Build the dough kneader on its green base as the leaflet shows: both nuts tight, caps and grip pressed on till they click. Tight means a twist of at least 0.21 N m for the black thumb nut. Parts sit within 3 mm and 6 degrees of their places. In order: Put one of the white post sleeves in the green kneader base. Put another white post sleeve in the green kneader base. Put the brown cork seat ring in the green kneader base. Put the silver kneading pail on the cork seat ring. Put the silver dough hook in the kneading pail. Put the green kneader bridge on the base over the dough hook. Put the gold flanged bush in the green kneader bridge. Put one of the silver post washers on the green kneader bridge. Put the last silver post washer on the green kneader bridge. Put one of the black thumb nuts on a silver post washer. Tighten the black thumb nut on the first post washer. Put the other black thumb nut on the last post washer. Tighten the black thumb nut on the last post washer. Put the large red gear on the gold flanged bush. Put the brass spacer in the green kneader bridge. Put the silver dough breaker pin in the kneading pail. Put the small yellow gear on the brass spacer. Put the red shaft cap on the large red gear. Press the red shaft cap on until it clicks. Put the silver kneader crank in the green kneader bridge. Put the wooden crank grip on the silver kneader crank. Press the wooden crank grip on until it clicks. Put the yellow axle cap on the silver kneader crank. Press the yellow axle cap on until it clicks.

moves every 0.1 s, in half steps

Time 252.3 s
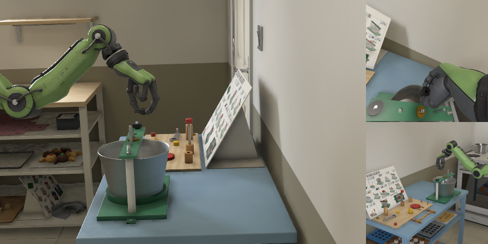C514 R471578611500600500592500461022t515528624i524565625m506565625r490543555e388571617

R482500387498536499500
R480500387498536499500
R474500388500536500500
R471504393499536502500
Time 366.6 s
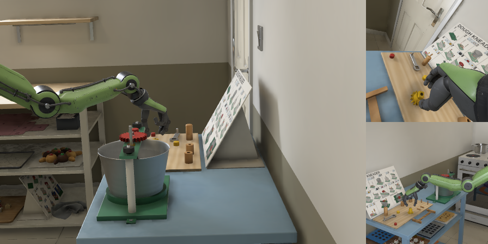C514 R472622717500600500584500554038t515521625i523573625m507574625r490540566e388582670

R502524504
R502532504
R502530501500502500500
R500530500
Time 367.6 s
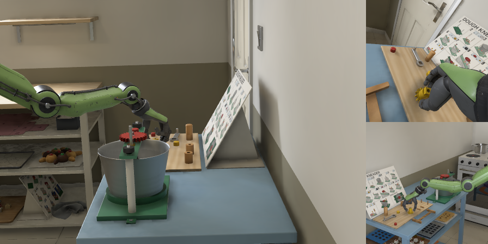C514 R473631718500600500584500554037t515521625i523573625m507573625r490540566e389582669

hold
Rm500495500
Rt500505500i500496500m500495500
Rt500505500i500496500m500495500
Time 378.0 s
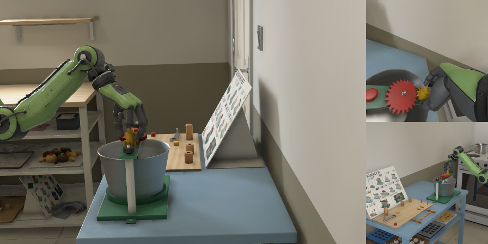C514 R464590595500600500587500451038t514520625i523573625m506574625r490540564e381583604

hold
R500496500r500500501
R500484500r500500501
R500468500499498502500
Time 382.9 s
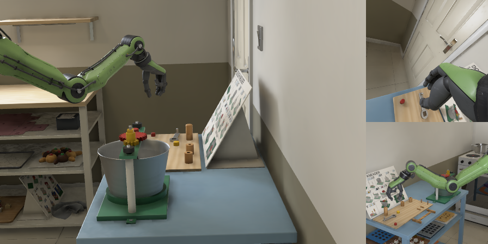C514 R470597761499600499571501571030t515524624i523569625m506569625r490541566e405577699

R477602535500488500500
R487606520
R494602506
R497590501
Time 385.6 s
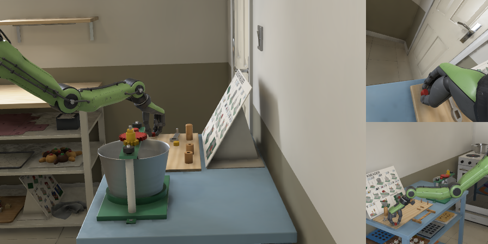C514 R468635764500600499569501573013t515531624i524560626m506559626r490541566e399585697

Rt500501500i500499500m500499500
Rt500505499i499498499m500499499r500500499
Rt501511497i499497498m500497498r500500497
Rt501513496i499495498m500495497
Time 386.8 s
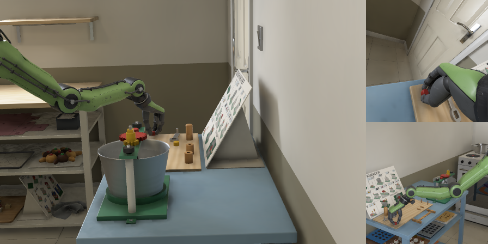C514 R468633764499600499569501573010t515533624i524558625m506557625r490541558e399585697

R500464500t501512497r500501498
R500474500
R500486500
hold
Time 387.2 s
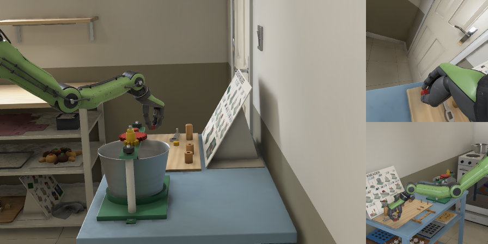C514 R468628764499600500569501573010t515533624i524558625m506557625r490542556e399585697

hold
hold
B496500495
B486500482
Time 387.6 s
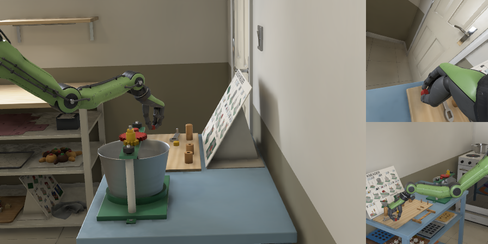C514 R468628763499600499569501572010t515533624i524558625m506557625r490542556e398585696

B472501464
R497494493 B459502447
B451503437
R496496495 B449503435
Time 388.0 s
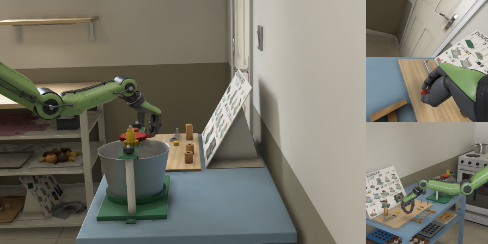C514 R465627727499600500580501560010t515533624i524558625m506557625r490542556e388585676

B453503441
B461502452
R502502504 B475501469
R504502505
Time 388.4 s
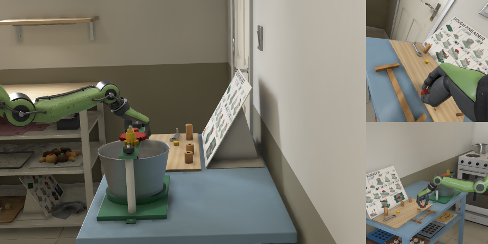C514 R457627700500600500587500550010t515533624i524558625m506557625r490542556e373585656

R505506508
R506506506
hold
hold
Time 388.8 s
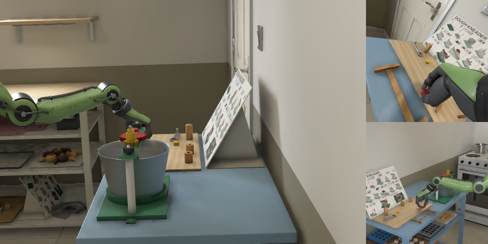C514 R458628702499600500586501551010t515533624i524558625m506557625r490542556e373585657

hold
hold
R502498501
R500474500500500500500
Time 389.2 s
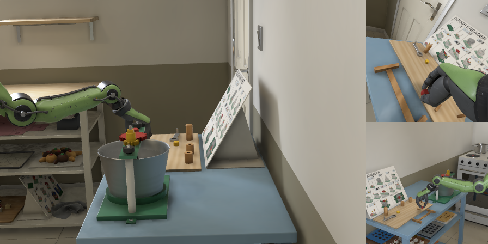C514 R458627702499600500586501550010t515533624i524558625m506557625r490542556e373585657

R500446500
R500416500
R500400500500498500500
R501392498
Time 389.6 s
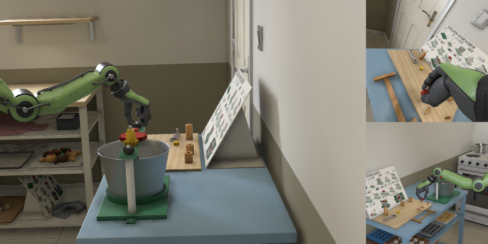C514 R459609701500600500586500551010t515533624i524558625m506557625r490542556e375582658

R503392492500502500500
R509396475499508502500
R516406453499514502500
R522428429500522500500
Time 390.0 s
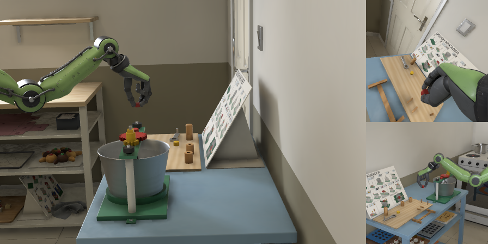C514 R461588695499600500589501545010t515533624i524558625m506557625r490542556e381575657

R527452410500526500500
R528474397500530500500
R528488392500532500500
R522500391499532502500
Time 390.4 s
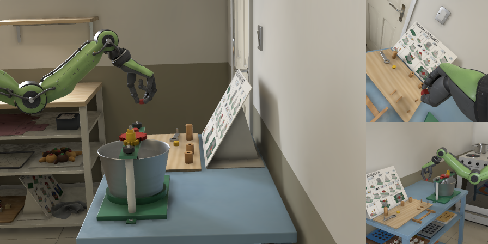C514 R466584674499600500597501524010t515533624i524558625m506557625r490542556e385574647

R519500389499532502500
R512500389500534500500
R508500387500536500500
R504500386498536499500
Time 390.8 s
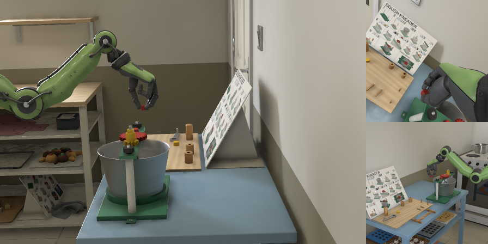C514 R469584651499600500600501499010t515533624i524558625m506557625r490542556e387576634

R499500386498536499500
R496500388498536499500
R490500389499538502500
R486500392499538502500
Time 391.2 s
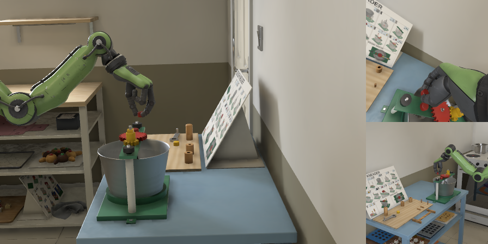C514 R468584628499600500596501472010t515533624i524558625m506557625r490542556e386577620

R484500395500538500500
R484498407498534499500
R484502421498530499500
R489512450499520502500
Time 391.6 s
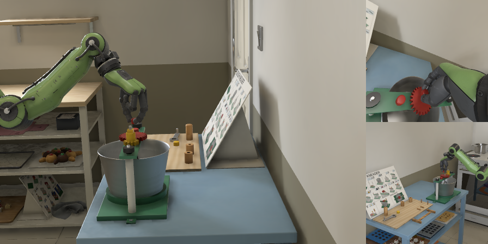C514 R465584609500600500587500451010t515533624i524558625m506557625r490542556e384577608

R492520479499510502500
R496516495
R498506499
hold
hold
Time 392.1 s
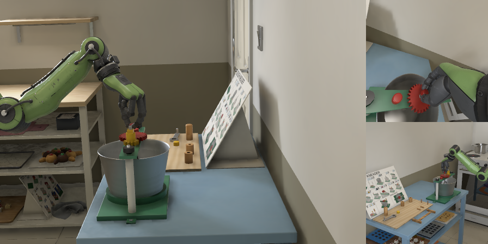C514 R464586608499600500586501449010t515533624i524558625m506557625r490542556e383578606

hold
R498508499
R498516499
R498518499
R499512502
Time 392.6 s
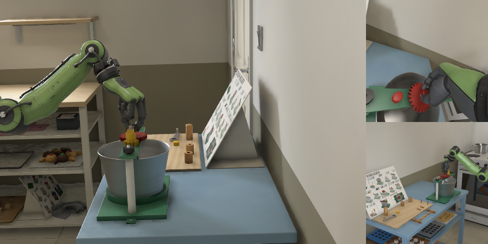C514 R464589608499600499586500449010t515533624i524558625m506557625r490542556e382579606

R499506502
hold
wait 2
R500502500
R500506500
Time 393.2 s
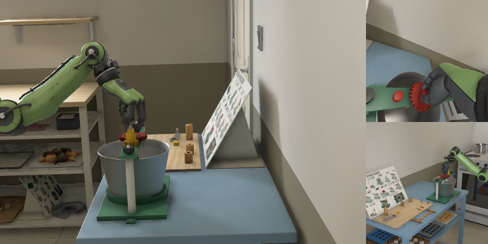C514 R464590608499600499586500449010t515533624i524558625m506557625r490542556e382580605

hold
hold
hold
Rt500506498i499497499m500498499
Rt500501500i500499500m500499500
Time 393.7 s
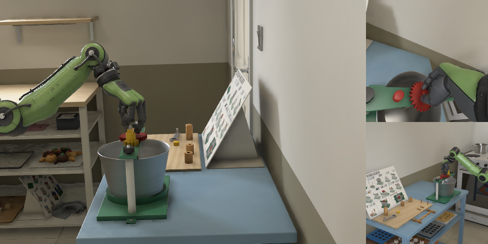C514 R464591608499600499586500449010t515533624i524558625m506557625r490542556e381580605

Rt500498500i500502500m500502500
Rt500497500i500503500m500503500
Rt500497500i500504500m500504500
Rt500497500
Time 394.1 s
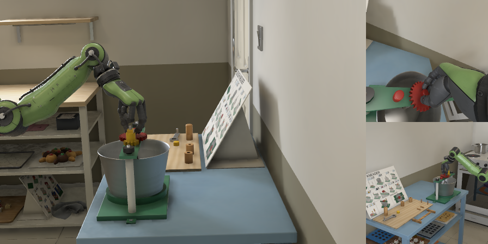C514 R464591608499600499586500449016t515529625i524561626m506560625r490542556e381580605

Rt500499500i500503500m500504500r500499504
Rr500498506
Rt500501500r500498506
Rr500499505
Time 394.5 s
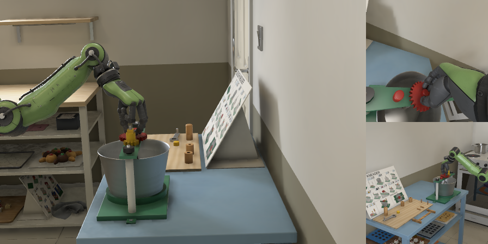C514 R464591608499600499586500449021t515528625i524564626m506564625r490540562e381580605

Rr500500504
hold
R500496500
R499490502r500500501
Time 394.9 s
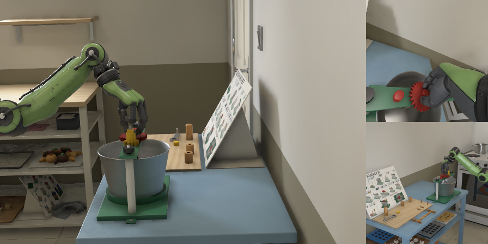C514 R464590608499600499586501449020t515529625i524564626m506564625r490540565e382580605

R499484502
R499480502
R500484500
hold
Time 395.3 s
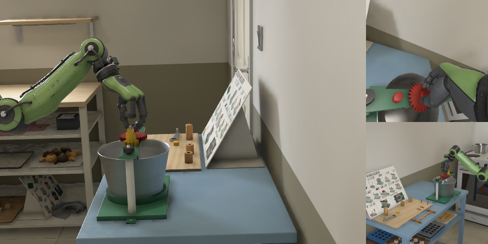C514 R464587608499600500586500449020t515529625i524564626m506564625r490540566e383578606

hold
hold
Rt500506500i500494500m500495500
hold
Rt500506500i500494500m500495500
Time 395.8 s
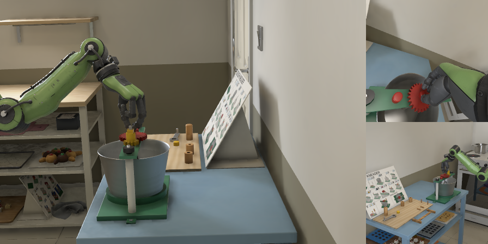C514 R464587608499600500586501449011t515534625i524559626m506560626r490540566e383578606

Rt500501500i500498500m500499500
Rt501514495i499493497m500493497r500500499
Rt500503500i500498500m500497500r500499500
Rt501514495i499493498m500493497r500500499
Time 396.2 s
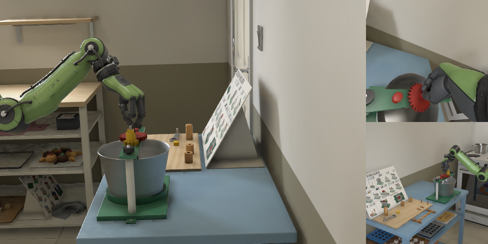C514 R464587608499600500586501449000t515541623i524555625m506555625r490540566e383578606

Rt503524488i497487495m499489494r500500497
Rt500496502i500502501m500501501r500501500
Rt500492503r500500501
hold
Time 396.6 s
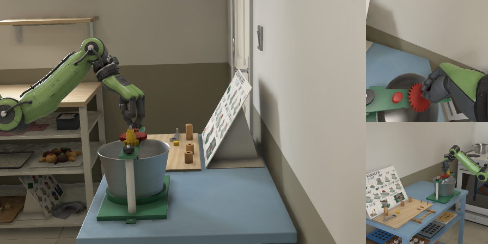C514 R464587608499600500586501449000t515540624i523555626m506555625r490540565e383578606

hold
hold
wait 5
R499504502
R499510502
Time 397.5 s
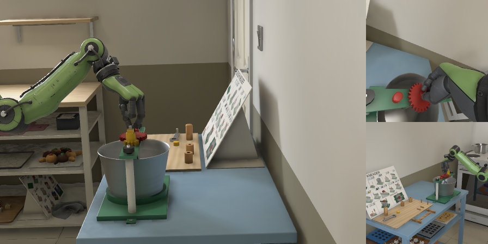C514 R464588608499600500586501449003t515538624i523556626m506556625r490540566e383579606

R497516501
R497522501
R497530501
R497538501501502503500
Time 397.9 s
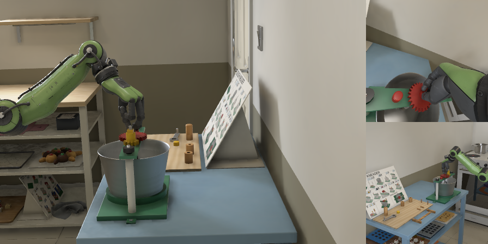C514 R464589608501600499586499449002t515538624i524556626m506554623r490540566e382580605

R498544503
R498550503m501504504
R499554502i500499499m501506505
Rt499498501i500498499m501506506
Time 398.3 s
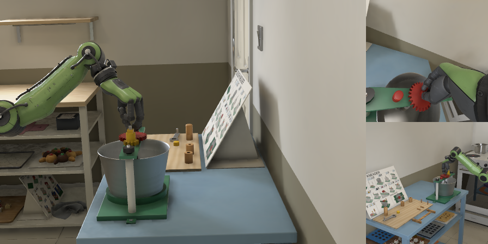C514 R463589608503600499586497448001t516539624i524557626m506552622r490540566e381580605

Rm501507507
Rt499500500m501507505
Rt500506498i499496499m500504503r500500499
R501544503m500503502r500500498
R502526501r500500497
R504508500
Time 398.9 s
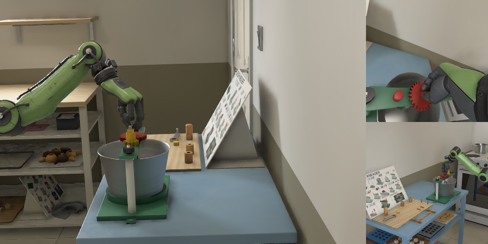C514 R463589608501600499586499448000t516540623i524557626m506553622r490540563e381580605

R504492500
R502486501501498503500r500501499
R502488501t500503499
Rt499495502i500502501m500501502r500500504
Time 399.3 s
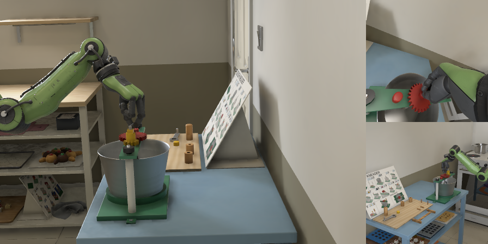C514 R464587608499600500586501449000t516543623i523554625m506555624r490541562e383579606

hold
R500500500
R500492500r500500501
R500478500
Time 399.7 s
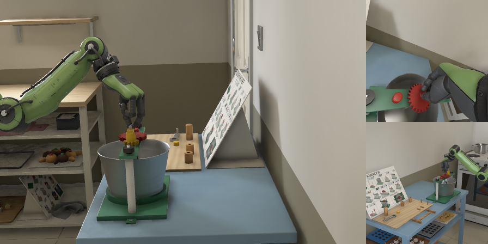C514 R464586608499600500586501449002t515538625i523556626m506556626r490540566e383578606

R500468500
R500478500
hold
hold
R502490501
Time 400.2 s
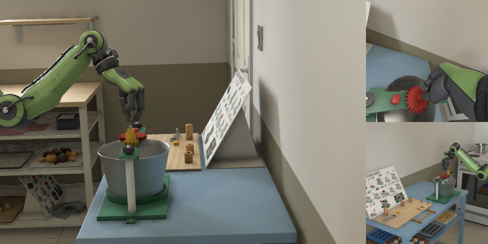C514 R464582608499600500586501449002t515538625i523556626m506556626r490540566e384576606

R502480501501500498500
R501482503
hold
hold
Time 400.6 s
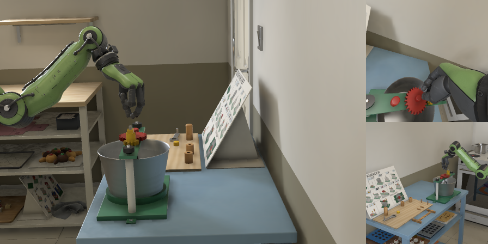C514 R464579608500600500586500449002t515538625i523556626m506556626r490540566e385575606

hold
B501500503
B504500512
R502502501 B509500525
R504502505498498499500 B513500538
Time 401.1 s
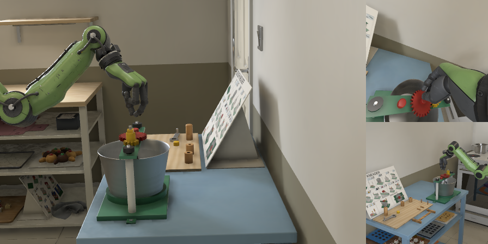C514 R467579616500600501588500452002t515538625i523556626m506556626r490540566e389575611

B517501548
B520501558
R499500502 B523501565
B525501570
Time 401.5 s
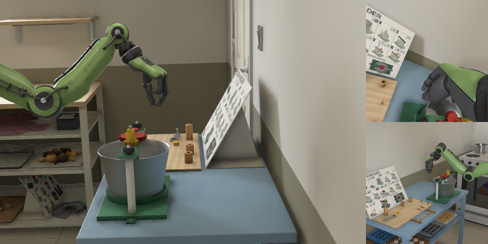C514 R480579652500600500595500469002t515538625i523556626m506556626r490540566e403575633

B526502574
R501500503 B526502575
R498498503500500500500 B525502574
B523501569
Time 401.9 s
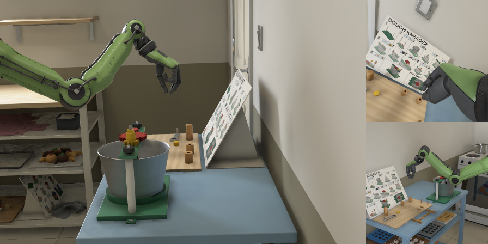C514 R487580701500600500600500491002t515538625i523556626m506556626r490540566e416575666

R498498499 B521501563
B519501556
B515501545
B510501533
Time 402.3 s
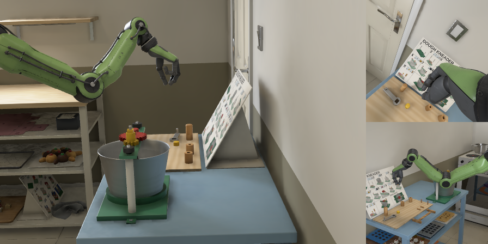C514 R485580737500600500600500507002t515538625i523556626m506556626r490540566e420575690

R499498497 B505500520
R499498494
R499498494
hold
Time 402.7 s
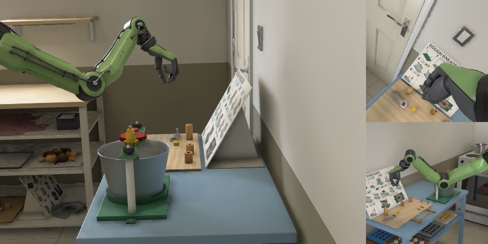C514 R484579743500600500599500510002t515538625i523556626m506556626r490540566e421575695

hold
hold
hold
hold
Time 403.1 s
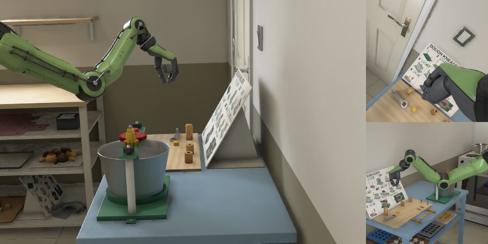C514 R483580744500600500599500510002t515538625i523556626m506556626r490540566e421575695

hold
Rt502500500i501503500
Rt522508498i503522502m501511503r500499503
Rt542524487i505555495m501541506r499502524
